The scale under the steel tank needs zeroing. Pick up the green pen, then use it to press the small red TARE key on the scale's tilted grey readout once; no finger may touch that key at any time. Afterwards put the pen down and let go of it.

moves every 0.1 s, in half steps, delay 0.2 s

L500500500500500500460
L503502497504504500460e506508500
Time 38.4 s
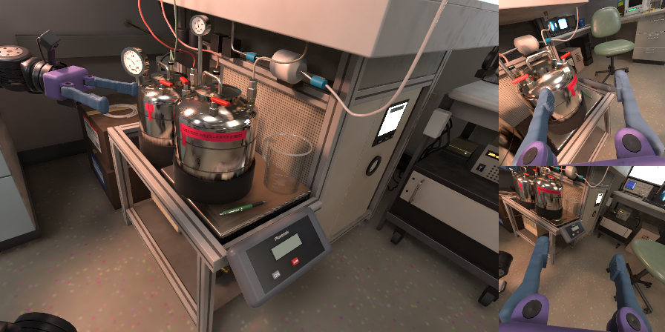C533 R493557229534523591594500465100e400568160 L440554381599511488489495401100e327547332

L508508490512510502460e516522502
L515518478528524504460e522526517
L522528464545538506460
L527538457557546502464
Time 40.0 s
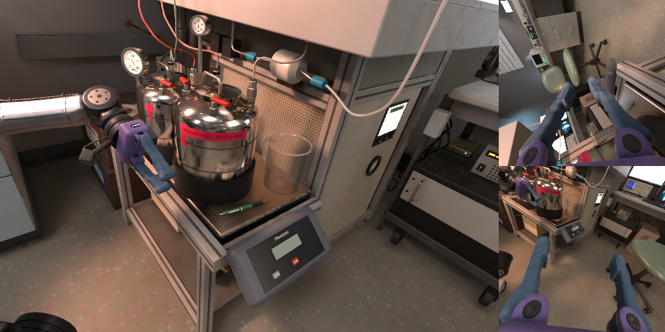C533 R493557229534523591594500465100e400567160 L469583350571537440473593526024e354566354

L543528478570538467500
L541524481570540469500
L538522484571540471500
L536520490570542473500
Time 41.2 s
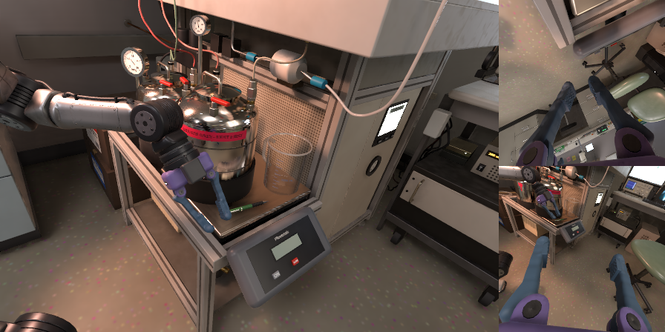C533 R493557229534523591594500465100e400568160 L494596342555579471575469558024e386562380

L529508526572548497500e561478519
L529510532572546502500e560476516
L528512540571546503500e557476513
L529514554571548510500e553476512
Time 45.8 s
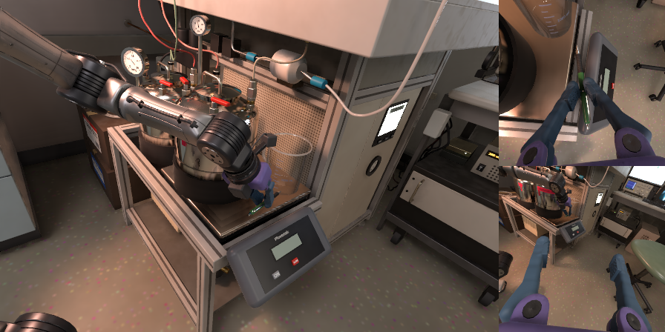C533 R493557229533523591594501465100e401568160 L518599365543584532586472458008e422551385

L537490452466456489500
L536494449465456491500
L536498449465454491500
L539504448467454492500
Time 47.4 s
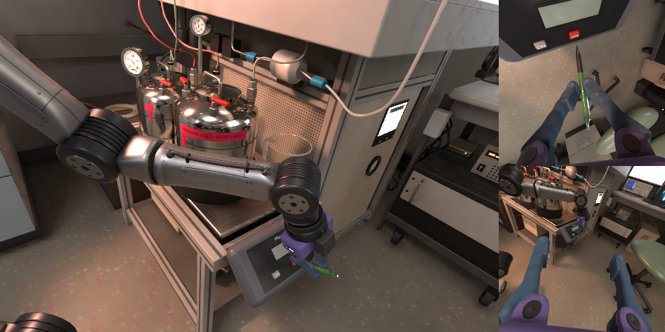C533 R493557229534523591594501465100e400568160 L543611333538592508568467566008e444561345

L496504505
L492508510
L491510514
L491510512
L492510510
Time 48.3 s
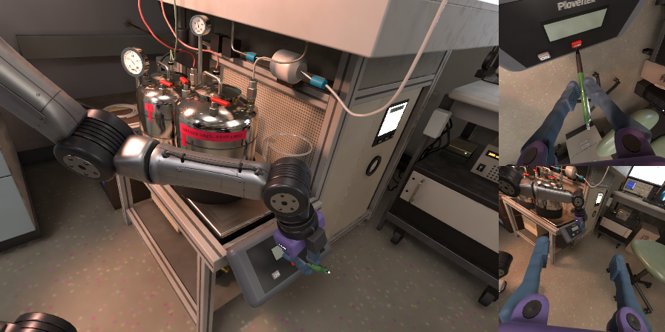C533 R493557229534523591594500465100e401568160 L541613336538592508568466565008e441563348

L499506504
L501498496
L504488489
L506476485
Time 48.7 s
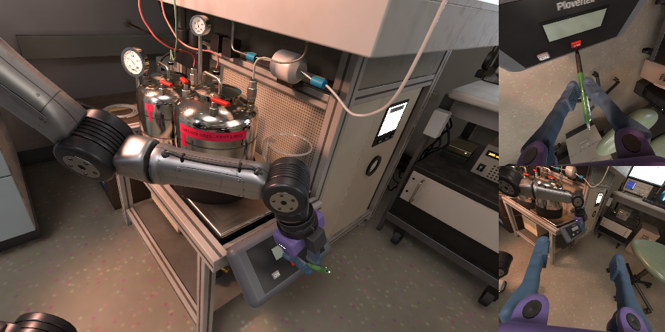C533 R493557229534523591594500465100e401568160 L541613336539592507568466565008e441563348

L507470488
L505480493
L501494496
hold
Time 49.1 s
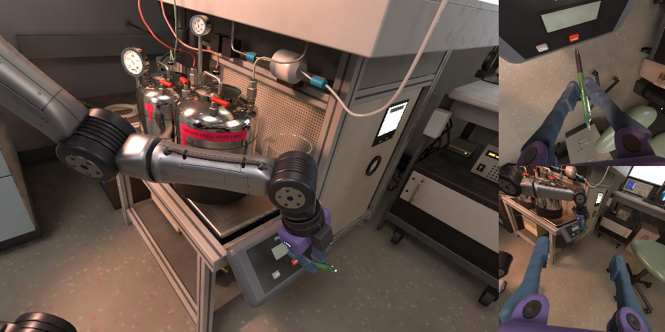C533 R493557229533523591594501465100e401568160 L542609334538592508568466565008e442562347

hold
L499484504500502500500
L495466507504506500500
L484454520515520501500
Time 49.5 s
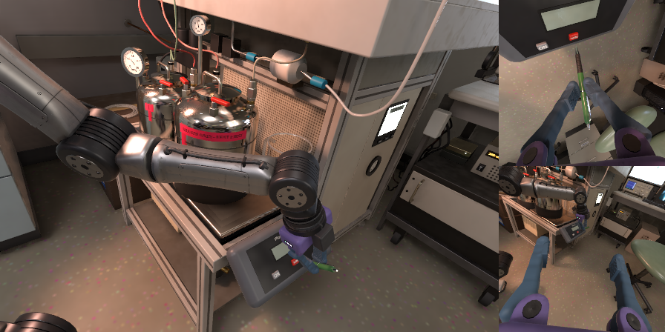C533 R493557229534523591594501465100e401568160 L542608334538592507568467565008e443562347

L475450533523532502500
L468460546529540502500
L464474551533546504500
L462486550535548504500
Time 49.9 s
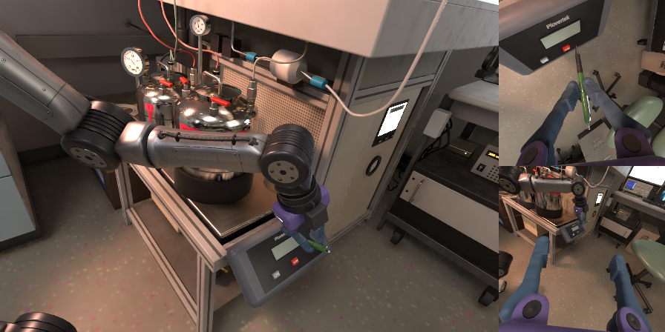C533 R493557229533523591594501465100e401568160 L538598339540591512578459547008e441561353

L464492551536548507500
L465500549537546510500
L465504547537546510500
L465506547536546512500
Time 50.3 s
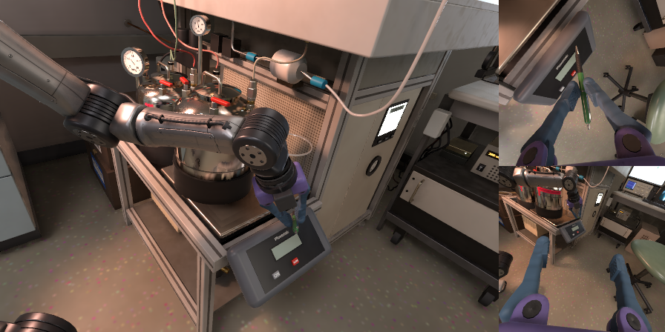C533 R493557229533523591594501465100e401568160 L530595350542588522590456504008e434559367

L465508547538546512500
L465514547537544514500
L465518549537544514500
L464524551537542516500
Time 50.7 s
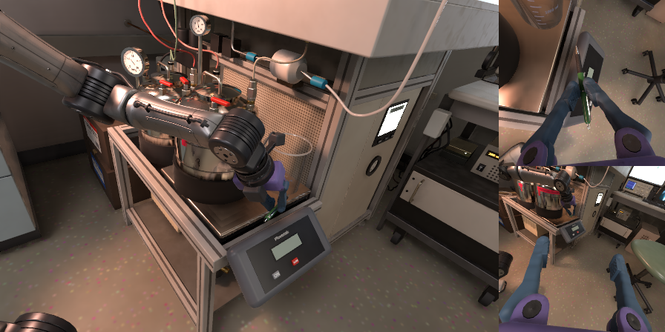C533 R493557229533523591594501465100e401568160 L522597360544584532587469461008e428554380

L462528550535538515500
L461542552529532515500
L462552550521526512500
L470560540512514507500
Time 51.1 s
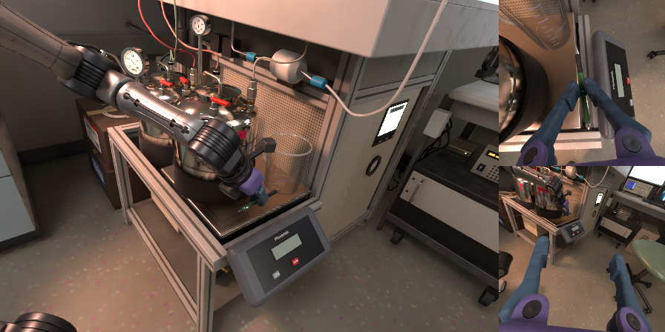C533 R493557229533523591594501465100e401568160 L514602371546579540572493431008e421547390

L479560526e480512497
L489546511
L495528502
L497516501
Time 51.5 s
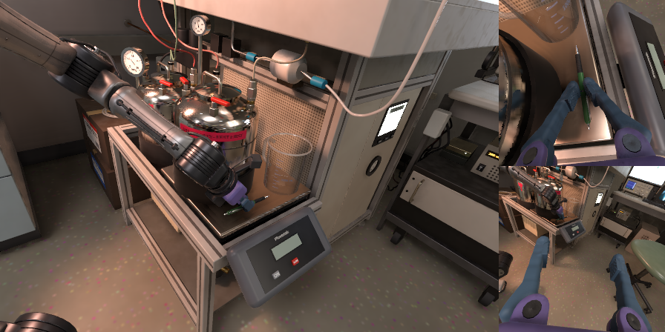C533 R493557229534523591594500465100e400568160 L508615379546578542566502425008e416546392

L500508500
hold
hold
L502502501501500498528
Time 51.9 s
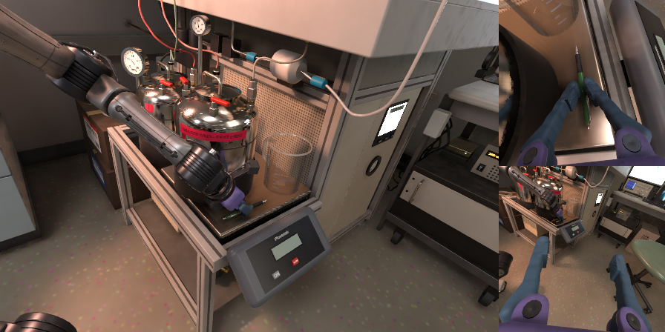C533 R493557229534523591594501465100e400567160 L507618379546578542566502425008e415548391

hold
L500502500500500500500
hold
L501504496
hold
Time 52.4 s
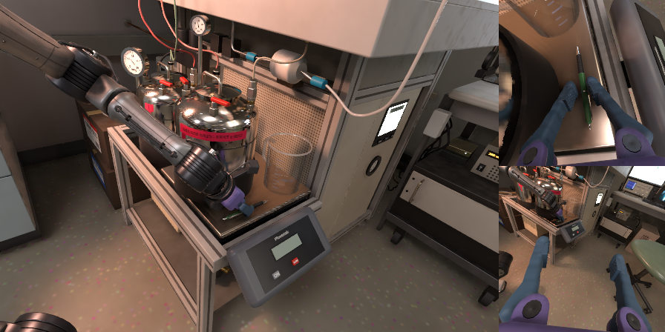C533 R493557229534523591594500465100e400567160 L507618380546578543566502425027e415548391

L501502498
L500492496
L498476493
L495450485
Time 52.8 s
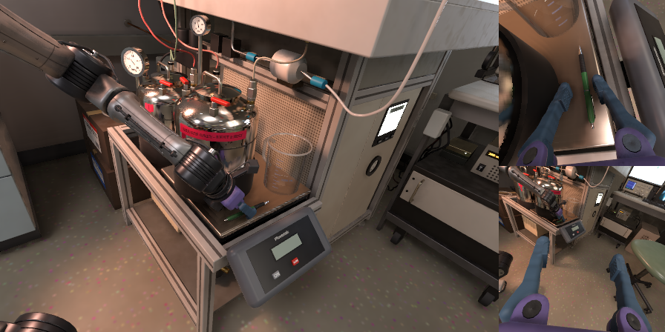C533 R493557229534523591594501465100e400568160 L508618379547578542566501425036e415548391

L492432471
L491428456
L492432448
L491438439
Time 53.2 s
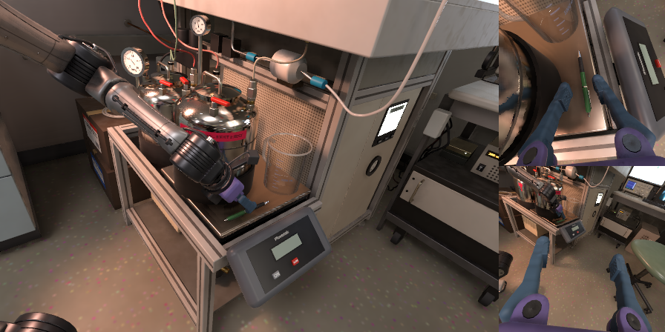C533 R493557229533523591594500465100e400567160 L506608375547578542566501425036e415545394

L491444433
L494452431
L496460437
L496472454
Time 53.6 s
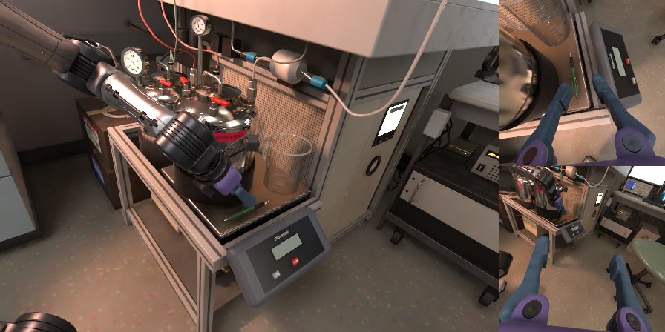C533 R493557229533523591594501465100e400567160 L504594362547578542566501425036e419545392

L498484471
L499494487
hold
L500500500
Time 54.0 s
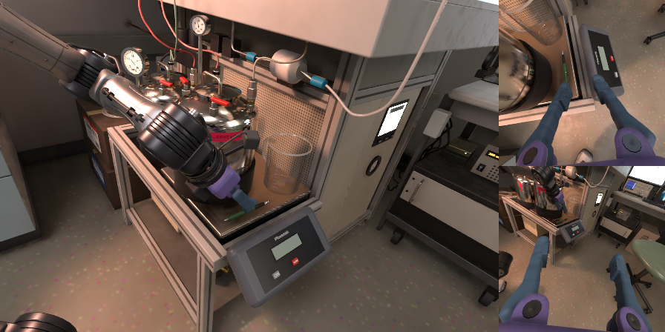C533 R493557229534523591594501465100e400567160 L503587352546578542566502425036e423548387

hold
hold
hold
hold
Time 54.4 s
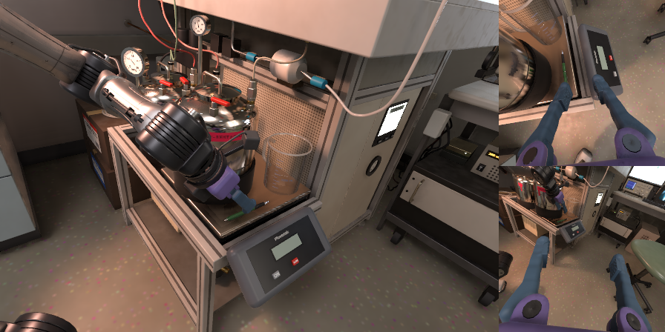C533 R493557229534523591594501465100e400567160 L503587351546578542566502425036e424548387

hold
hold
hold
hold
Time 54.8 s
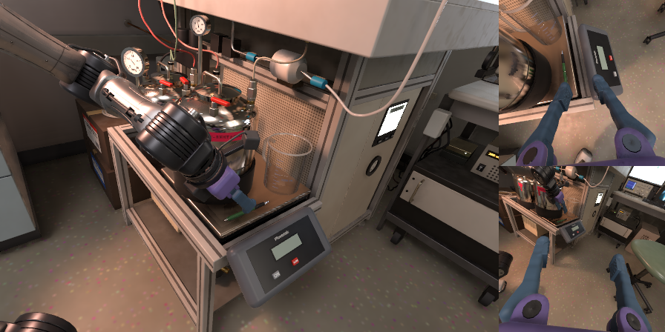C533 R493557229534523591594501465100e400567160 L503587351546578542566502425036e424548387

done
